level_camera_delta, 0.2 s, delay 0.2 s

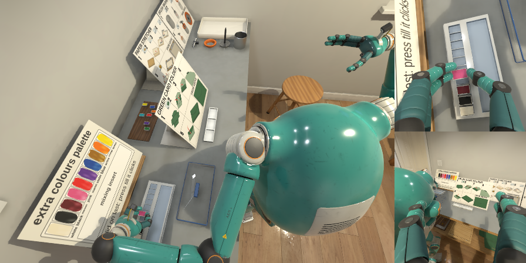R 501 458 610, -98 11 -16, -17 -12 98, 126, tips 0 -75 146, 12 74 147, -12 74 147. L -274 788 122, 7 86 51, 92 14 -37, 21, tips 0 20 145, 12 -15 145, -12 -21 147. Base. Camera 847, -6 84 54, 100 7 0

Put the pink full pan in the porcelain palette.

R500500500 L498512487499502500485t500494498i500500500m500510497 B500500500
